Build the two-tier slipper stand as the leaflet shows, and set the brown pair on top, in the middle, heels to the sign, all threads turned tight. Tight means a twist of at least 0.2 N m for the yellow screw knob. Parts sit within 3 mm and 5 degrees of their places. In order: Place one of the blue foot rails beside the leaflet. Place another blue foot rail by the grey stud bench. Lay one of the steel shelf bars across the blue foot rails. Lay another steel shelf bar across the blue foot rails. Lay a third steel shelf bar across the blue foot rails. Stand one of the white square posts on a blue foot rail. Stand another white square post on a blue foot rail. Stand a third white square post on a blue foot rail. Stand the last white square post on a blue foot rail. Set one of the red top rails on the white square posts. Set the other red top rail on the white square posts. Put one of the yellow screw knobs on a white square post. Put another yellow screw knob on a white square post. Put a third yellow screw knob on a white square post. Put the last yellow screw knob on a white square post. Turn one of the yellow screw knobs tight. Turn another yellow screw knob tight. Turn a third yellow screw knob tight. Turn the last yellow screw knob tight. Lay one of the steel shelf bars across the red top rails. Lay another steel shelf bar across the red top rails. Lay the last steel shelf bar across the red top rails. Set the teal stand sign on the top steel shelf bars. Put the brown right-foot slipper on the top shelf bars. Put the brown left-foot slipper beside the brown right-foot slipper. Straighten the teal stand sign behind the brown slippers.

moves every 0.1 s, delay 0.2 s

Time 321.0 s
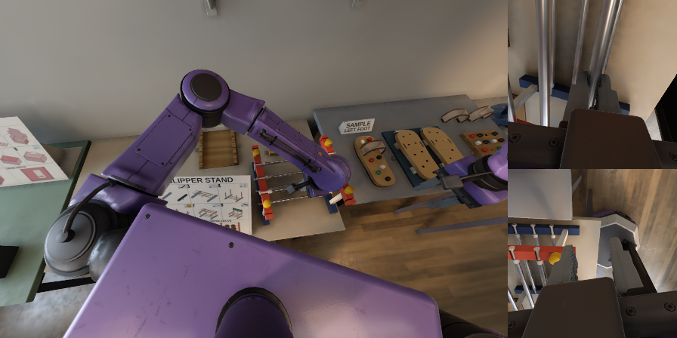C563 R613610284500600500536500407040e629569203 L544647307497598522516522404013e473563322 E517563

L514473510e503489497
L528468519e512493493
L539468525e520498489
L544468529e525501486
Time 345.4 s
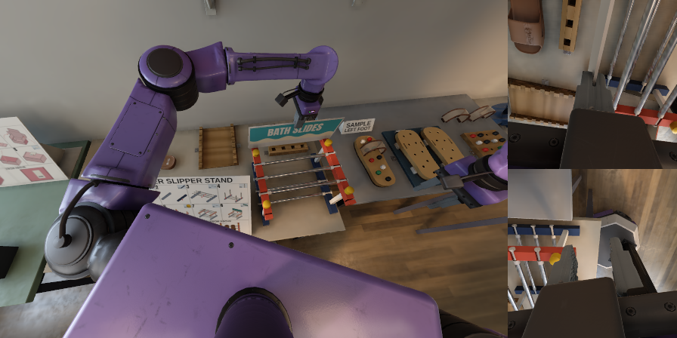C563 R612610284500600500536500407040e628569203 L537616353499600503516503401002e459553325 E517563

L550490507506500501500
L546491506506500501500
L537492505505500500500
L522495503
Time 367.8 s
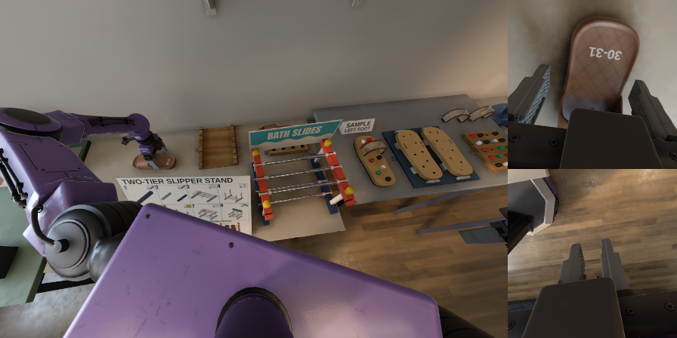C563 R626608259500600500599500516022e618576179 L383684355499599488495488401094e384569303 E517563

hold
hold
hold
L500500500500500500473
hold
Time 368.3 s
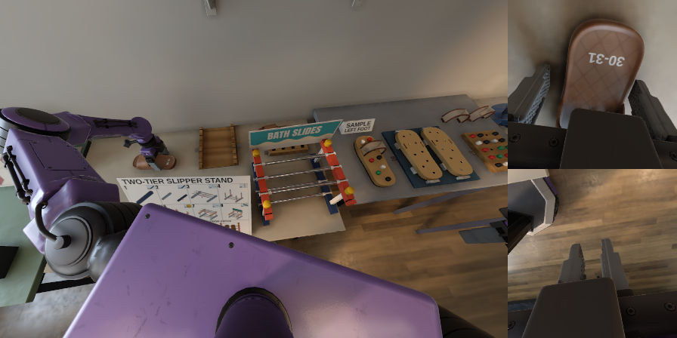C563 R626608260500600500599500516022e617576179 L383685355499599488495488401094e385569304 E517563

hold
hold
L500493500500499500500
L501481500500498500500
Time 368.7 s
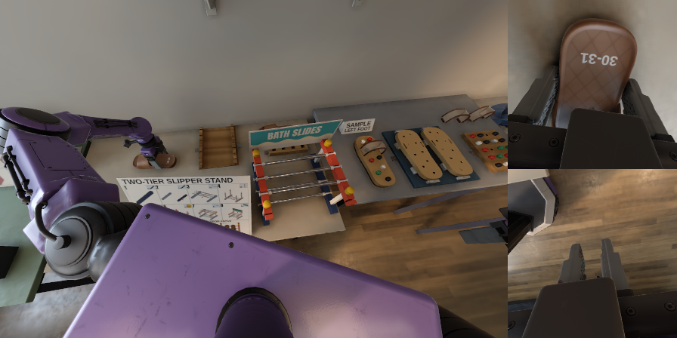C563 R626608259500600500599500516022e618576179 L383685355499599488495488401076e385569304 E517563

L504465499500494500500e484487478
L509451498500489500500e477490466
L518444495499486500500e473503456
L527441494499484500500
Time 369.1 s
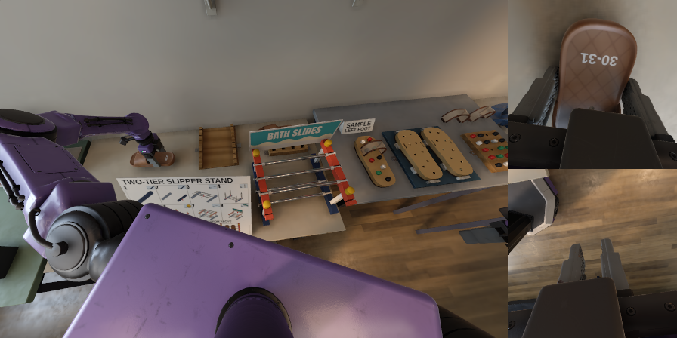C563 R626608259500600500599500516022e618576179 L384676355500599489501489401076e380566298 E517563

L535442494499483500500e479545454
L541444494500483500500e488542466
L543446492500482500500e495525480
L546449491500482500500e498507492
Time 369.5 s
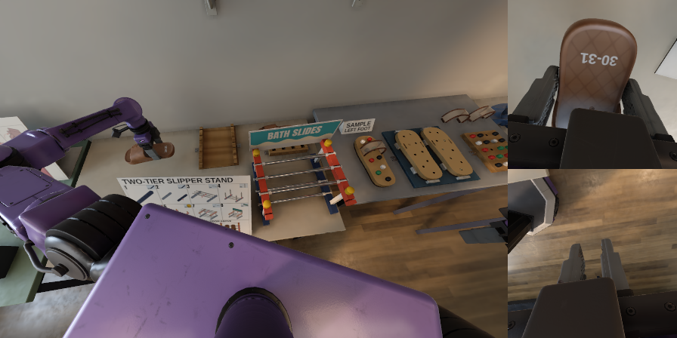C563 R626608260500600500599500516022e618576180 L395656353503599489520488403076e372577282 E517563

L550451490499482500500e500494502
L552454489499482500500
L554457489499482500500
L557460489499482500500
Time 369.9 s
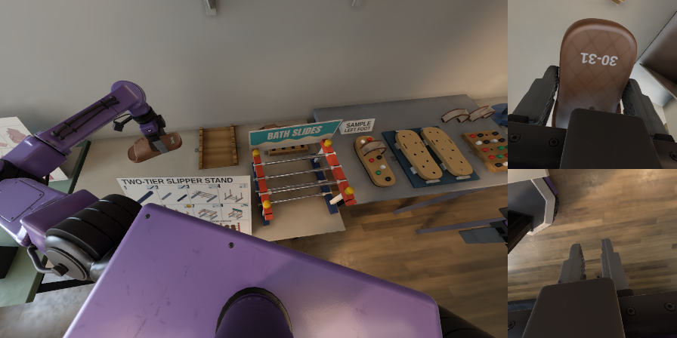C563 R626608260500600500599500516022e618576179 L411639350505599490541489409076e372578280 E517563

L559462489499482500500
L560463488499482499500
L561465488499482499500
L562467488499483499500
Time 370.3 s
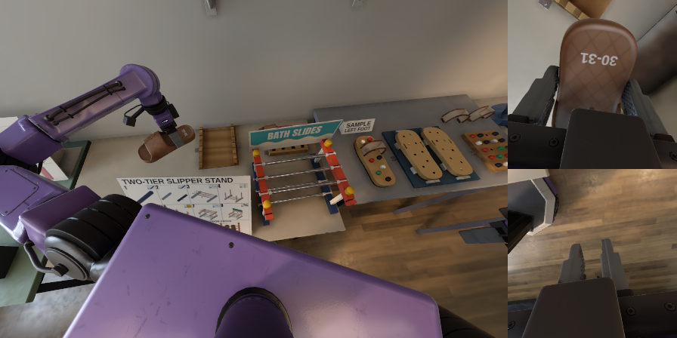C563 R626608259500600500599500516022e618576179 L431626347506599491559489420076e374568287 E517563

L563469488500483499500
L565472487500482499500
L566473487500482499500
L566475487499482499500
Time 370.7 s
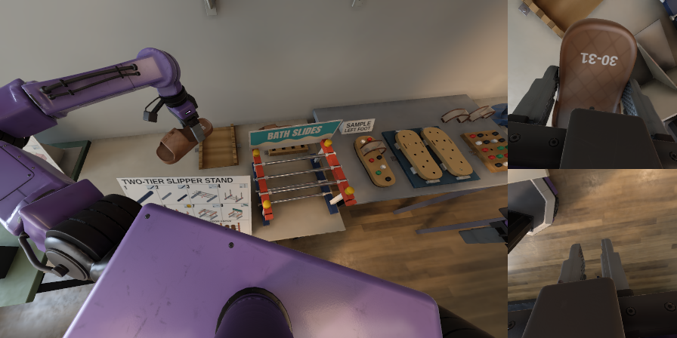C563 R626608259500600500599500516022e618576179 L454614342509599493576489436076e381552295 E517563

L567477487499482499500e544455523
L567480487499482499500e550456520
L568482487499482499500
L569484487500482499500
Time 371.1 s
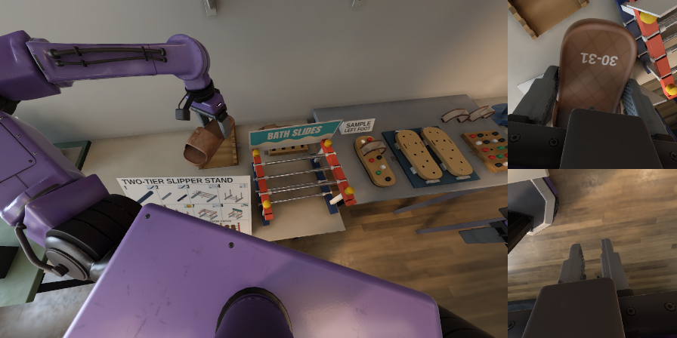C563 R626608259500600500599500516022e618576179 L476606338510599495588489454076e396536303 E517563

L570487486500482499500
L570491486500483499500e562474510
L570495486499483499500e563481509
L570500486499483499500e565486507
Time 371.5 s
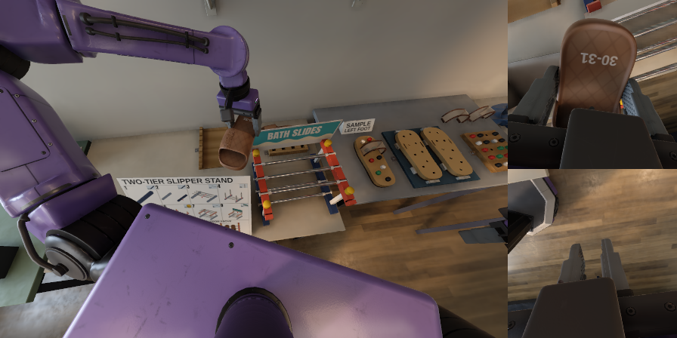C563 R626608260500600500599500516022e617576179 L497602335511599497595489471076e416523307 E517563

L570507487499482499500e567491504
L569515487500482499500e568496502
L563526487500482499500e565503502
L555539488500482499500
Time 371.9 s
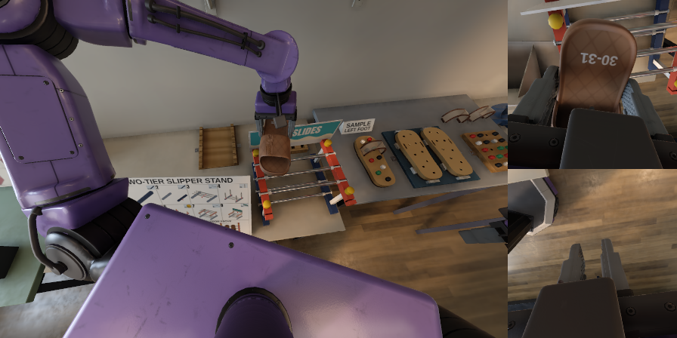C563 R626608259500600500599500516022e617576179 L523604330511599499599489494076e439519308 E517563

L541547491500483498500
L527549494500485498500
L514539497500490499500
L506523498500494499500
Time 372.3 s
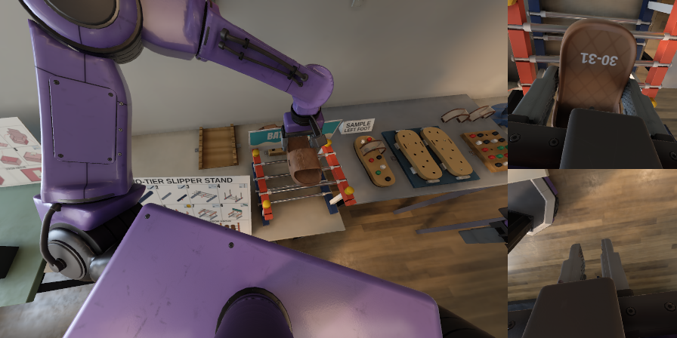C563 R626608260500600500599500516022e617576179 L535617328511599502599489511076e457522309 E517563

hold
hold
L500501499
hold
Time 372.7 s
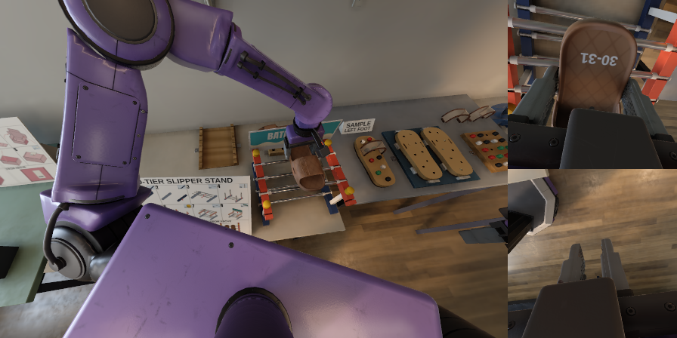C563 R626608259500600500599500516022e617576179 L537623327512599502598488517076e461523309 E517563

L499502499
L491508498499501500500e494502504
L481516497e489502506
L475527496500502500500e490504507
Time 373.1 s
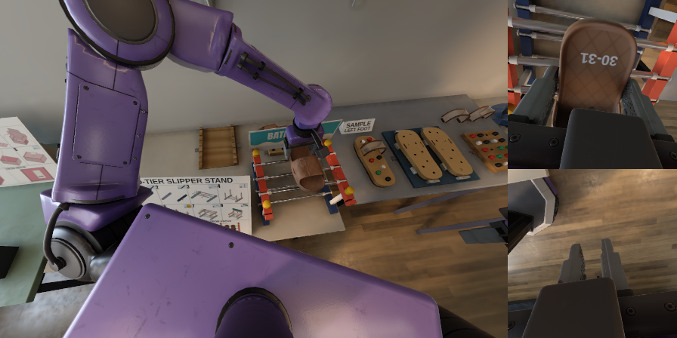C563 R626608259500600500599500516022e617576179 L536624327512599502598488516076e461524309 E517563

L475535496500502500500e496507507
L482536497e503510507
L490532498e507511506
L496526499e509510505
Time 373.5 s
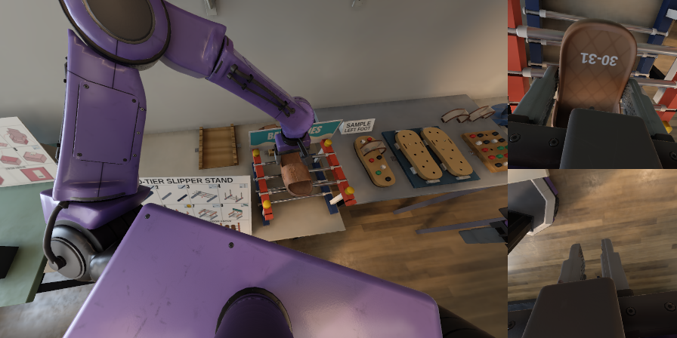C563 R626608259500600500599500516022e618576179 L528635326512599502598488514076e459526311 E517563

L498520500e508508503
L499511500e505505502
L499505500e502503501
Le500501500
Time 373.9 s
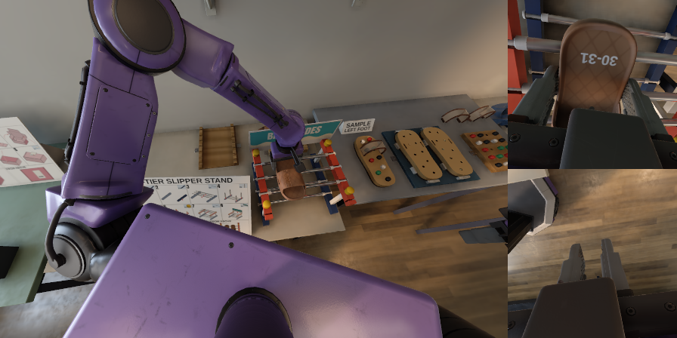C563 R626608259500600500599500516022e617576179 L527642326512599502598488514076e462529313 E517563

hold
hold
hold
L500500500500500500514
hold
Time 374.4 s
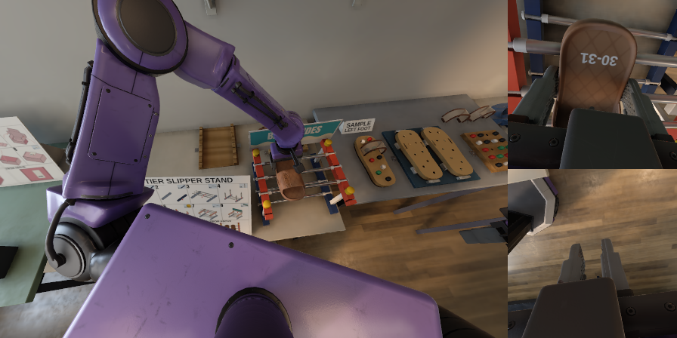C563 R626607259500600500599500516022e617576179 L527642326512599502598488514076e462529313 E517563

hold
hold
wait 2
L499494500
L498484500
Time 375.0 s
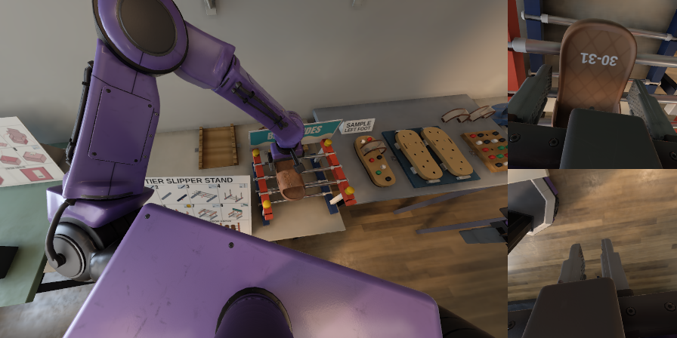C563 R626607260500600500599500516022e617576179 L527643326512599502598488514090e462529313 E517563

L497470500
L497457499e479481492
L498448499e475478490
L498442499e474479488
